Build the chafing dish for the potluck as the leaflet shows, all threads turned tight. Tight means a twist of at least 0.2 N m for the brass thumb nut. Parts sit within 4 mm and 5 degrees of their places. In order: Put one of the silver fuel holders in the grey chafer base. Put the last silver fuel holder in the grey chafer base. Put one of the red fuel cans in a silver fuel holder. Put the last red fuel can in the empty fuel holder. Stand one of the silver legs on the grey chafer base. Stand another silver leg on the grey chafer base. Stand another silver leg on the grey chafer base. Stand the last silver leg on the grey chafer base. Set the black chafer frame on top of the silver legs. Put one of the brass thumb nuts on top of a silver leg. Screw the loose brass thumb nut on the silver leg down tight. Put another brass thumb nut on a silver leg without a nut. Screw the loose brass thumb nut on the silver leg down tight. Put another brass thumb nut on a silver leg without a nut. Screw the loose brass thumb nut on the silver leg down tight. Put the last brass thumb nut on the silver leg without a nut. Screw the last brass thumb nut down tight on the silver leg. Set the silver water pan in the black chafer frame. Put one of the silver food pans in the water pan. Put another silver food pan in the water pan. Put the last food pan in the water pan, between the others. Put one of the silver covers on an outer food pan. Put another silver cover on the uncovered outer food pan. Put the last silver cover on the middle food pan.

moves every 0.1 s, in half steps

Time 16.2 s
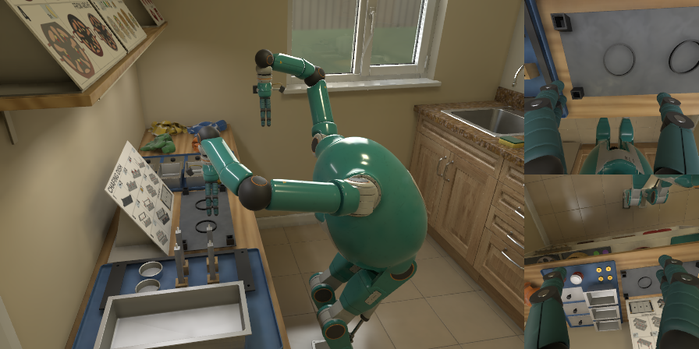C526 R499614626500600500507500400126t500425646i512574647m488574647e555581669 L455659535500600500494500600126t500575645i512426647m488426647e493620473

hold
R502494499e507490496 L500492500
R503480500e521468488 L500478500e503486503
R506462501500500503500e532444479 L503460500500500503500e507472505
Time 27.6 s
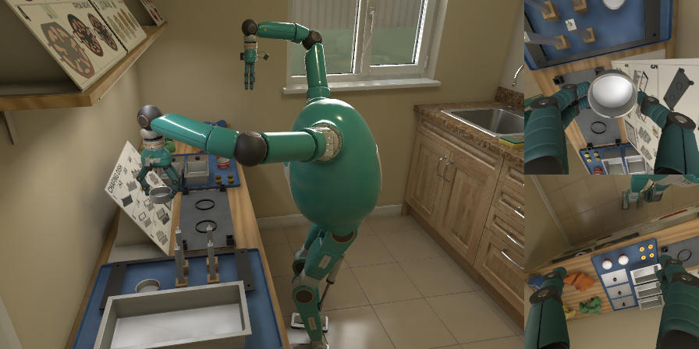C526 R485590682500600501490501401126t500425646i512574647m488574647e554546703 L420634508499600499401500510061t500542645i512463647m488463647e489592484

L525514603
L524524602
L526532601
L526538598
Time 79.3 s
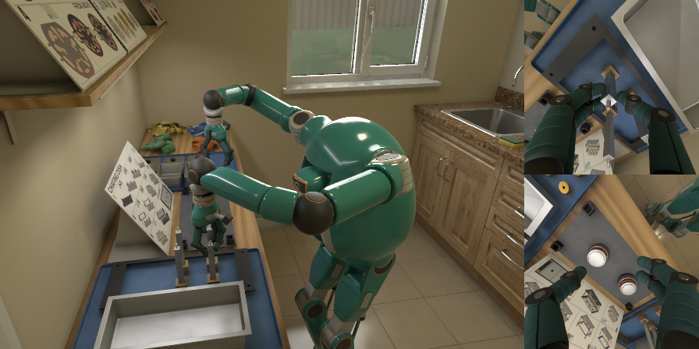C526 R454642580500600500587500450071t500455645i512543647m488543647e483595648 L460656463500600500443500418013t500515645i512485646m488485646e525607426

L500490500t500493498i500506499m500505499
L500474500t500497499i500504499m500502500
L500454500t500496499i500505499
L501434502t500495498i500506498m500503499
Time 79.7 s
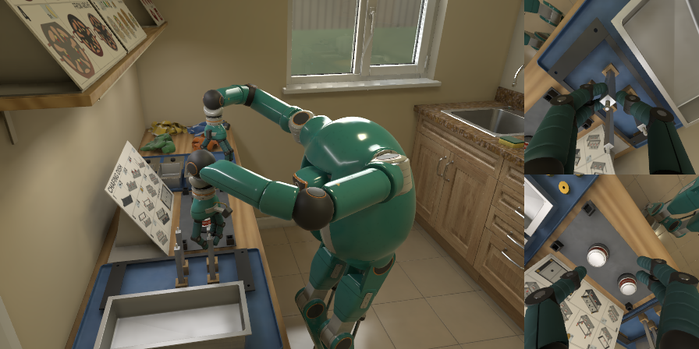C526 R454642580500600500587500450071t500455645i512543647m488543647e483595648 L460649463500600500443500418011t500514645i512486647m488487646e525604427

L512430518t500493498m500504499
L532442546t500492497i500507497m500505498e505452503
L551462569t500492497i500508497m500505498e508452501
L560482580500502500500t500491497e504470502
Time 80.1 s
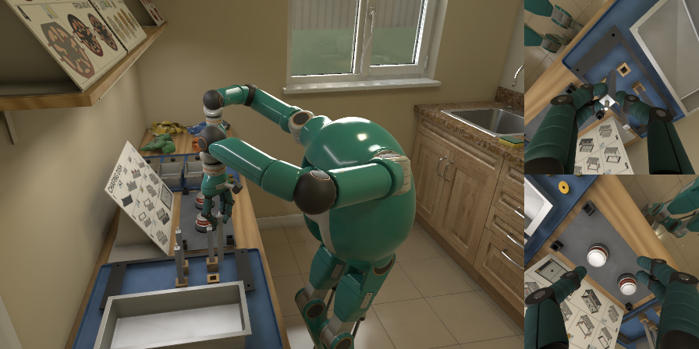C526 R454642580500600500587500450071t500455645i512543647m488543647e483595648 L468638474499600499443499418009t500513645i512486646m488488646e526595427

Re502492499 L558494587t500491496i500509497m500506498
L548498593
L527498599502502499500
L503500601
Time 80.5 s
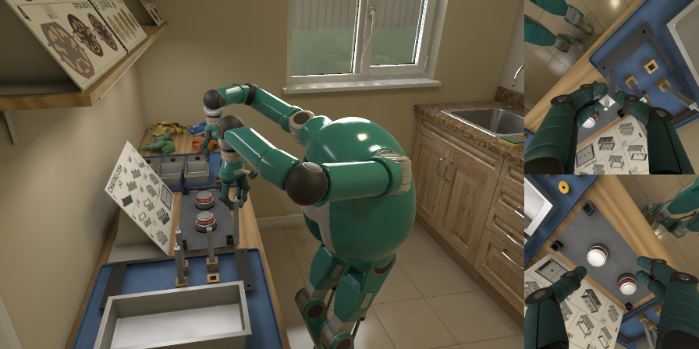C526 R454642580500600500587500450071t500455645i512543647m488543647e484594648 L477638494500600499442500419009t500513645i512486647m488488646e522592433

L481500593
L468500581
L467510563
L473522546501502502500
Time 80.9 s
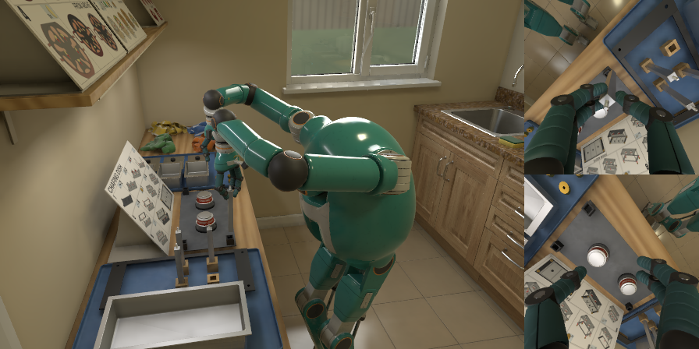C526 R454642580500600500587500450071t500455645i512543647m488543647e483594648 L470639511500600499442500419009t500513645i512486647m488488646e513592448

L483528530
L493530514
L498522504
L500510500
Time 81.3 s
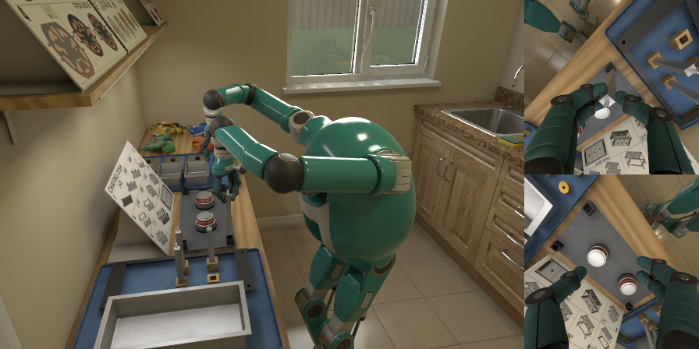C526 R454642580500600500587500450071t500455645i512543647m488543647e484594648 L469645513500600500441500419009t500513645i512486647m488488646e511595451

hold
L500500500
hold
L500502500502502499500
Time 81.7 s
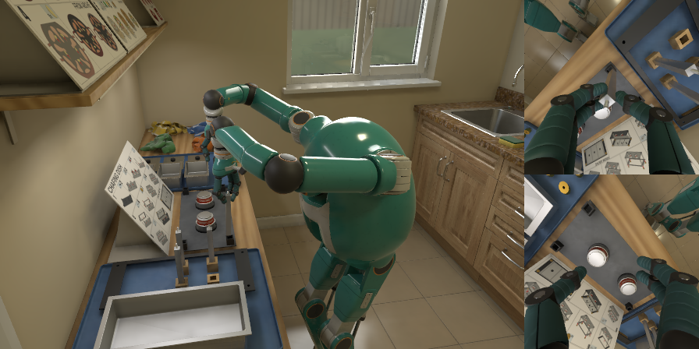C526 R454642580500600500587500450071t500455645i512543647m488543647e484594648 L469645513500600500441500419009t500513645i512486647m488488646e511595451

L500504500
L498506501502504499500
L500508503502504499500
L501510502502504499500
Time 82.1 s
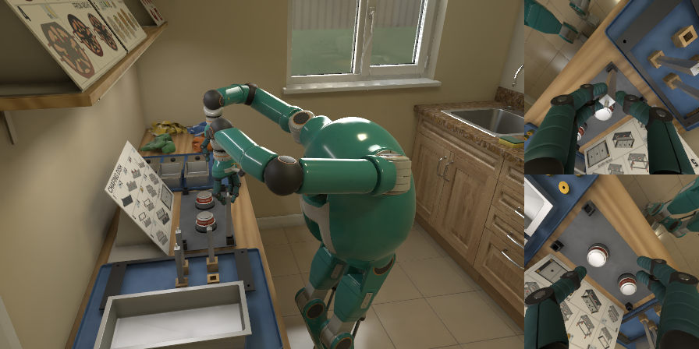C526 R454642580500600500587500450071t500455645i512543647m488543647e484594648 L469646514501600501439502421009t500513645i512486647m488488646e510596451

L501508502502504499500
L498508501502504499500
L498508501
L500508500
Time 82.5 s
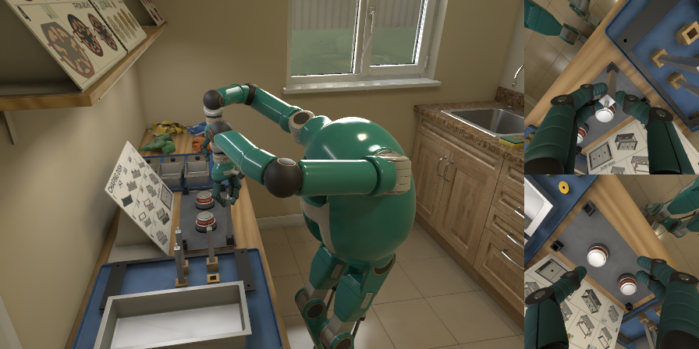C526 R454642580500600500587500450071t500455645i512543647m488543647e484594648 L469648514502600502437503422009t500513645i512486647m488488646e510597451

L502508499
L500508500
L500506500t500492497i500510496
L500506500
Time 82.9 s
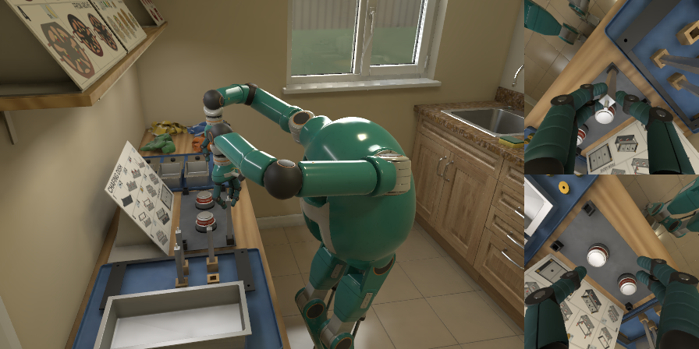C526 R454642580500600500587500450071t500455645i512543647m488543647e484594648 L469650514502600502437503422009t500513645i512486647m488488646e510598451

L499508498502500499500
L497510497503500497500
L498510494503500497500
L498510494503500497500
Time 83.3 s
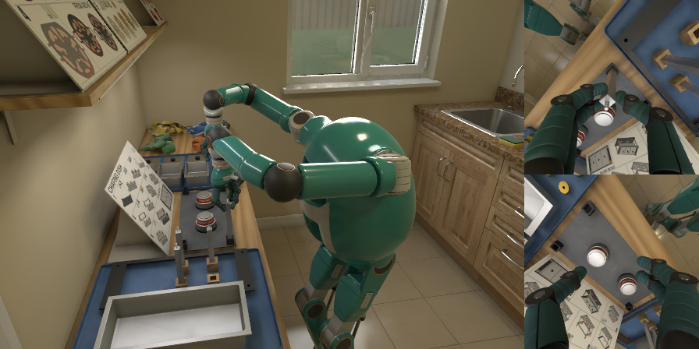C526 R454642580500600500587500450071t500455645i512543647m488543647e484594648 L468652513503600504437505422009t500513645i512486646m488488646e510600450

L497512497
L499510498
L500508500
L500506500
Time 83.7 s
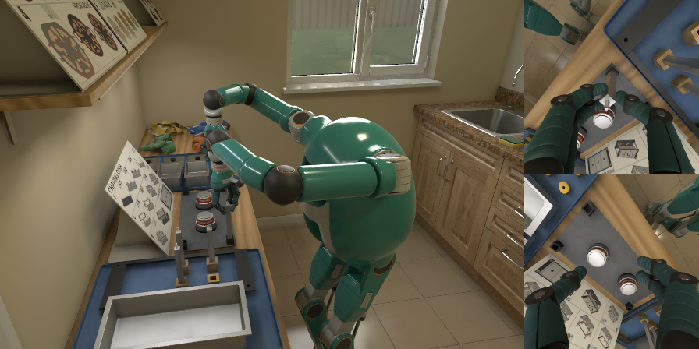C526 R454642580500600500587500450071t500455645i512543647m488543647e484594648 L468654513504600504437506422009t500513645i512486646m488488646e510602450

L500504500
L500504500
L500506500
hold
L500500500
hold
L500500500
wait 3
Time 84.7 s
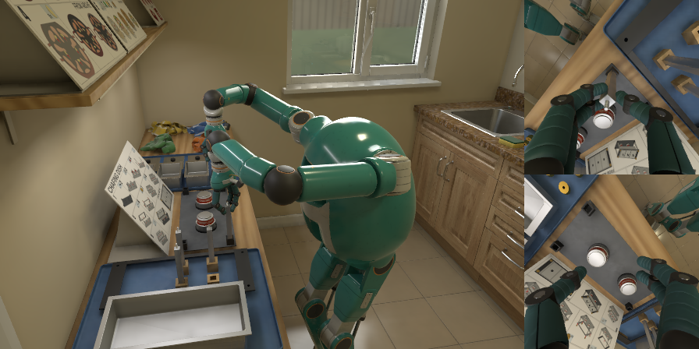C526 R454642580500600500587500450071t500455645i512543647m488543647e484594648 L468654513504600504437506422009t500513645i512486646m488488646e510602450

R489500483t500509500i500492500m500492500 Lt500496498i500505498m500503499
R476500465t500513500i500488500m500488500 Lt500499500i500501500m500501500
R464500447499502498500i500488500m500488500 L500500500t500501500i500498500m500498500
R457500435499502498500m500493500 L500496500t500503500i500497500m500497500
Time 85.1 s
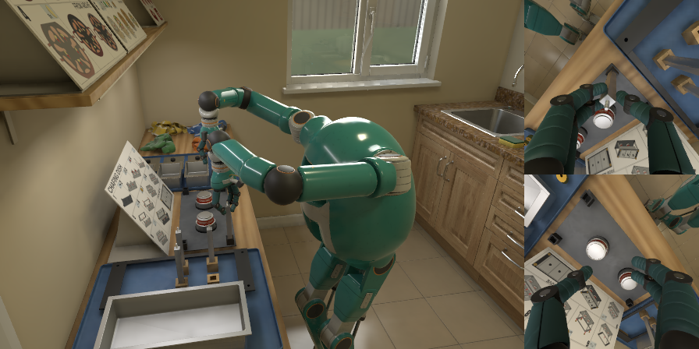C526 R449642573500600499586500450051t500466645i512534647m488534647e476598641 L468654513504600504437506422011t500514645i512485647m488488646e510602450

R452500423499502498500t500504500 L500484500t500504500i500496500m500496500
R452500416499502498500i500497500m500497500 L500466500t500509500i500492500m500491500
R455500410499504498500t500502500e451504411 L500446500t500508500m500491500
R460500406499504498500t500507499i500493499m500493499e461490411 L502432493m500493501
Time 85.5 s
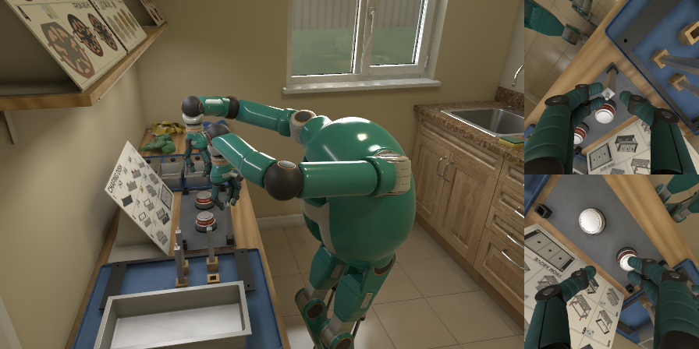C526 R439642555502600499585497448044t500469645i512530647m488530647e464602623 L468648513504600504437506422025t500522645i512479647m488480646e510598450

R467500403t500501500i500499500m500499500 L516432472t500503500
R477502403497502500500t500506499i500495499m500495499 L534446446m500498501
R487504399497504497500t500499500i500500501m500500501 L546468426m500499500
R496502397 L552488416498500501500
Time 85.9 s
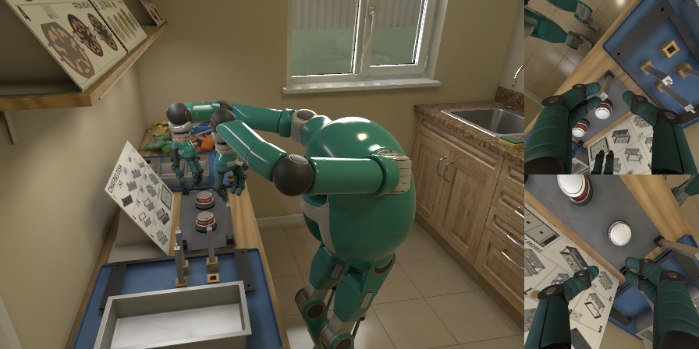C526 R433642534504600498584495446035t500474645i512526646m488526646e457602602 L474636503503600505437506422031t500524645i512476647m488477647e517592441

R507502398497502500500t500498501i500501500 L554500412
R518502402496504498500 L554502412
R528502405 L554502412497500500500
R536502408499504498500 L554504412
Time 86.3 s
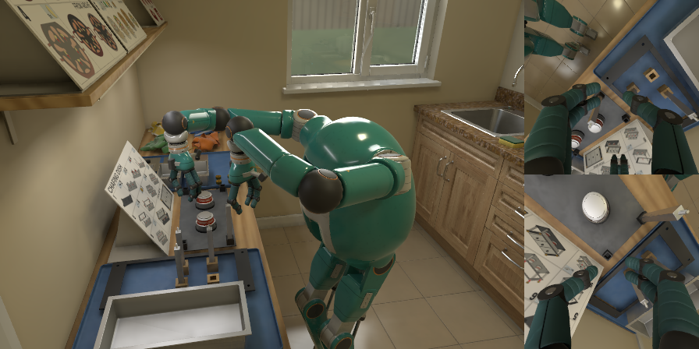C526 R437642512506600496583493444038t500472645i512527646m488527647e456602583 L486636483502600504437504422031t500525645i512476647m488476647e530593423

R544504412499504498500 L556506410498500501500
R549504418496502498500m500500499 L554506412498500501500
R550502428496502498500 L554506412
R547502441 L556508413497500500500
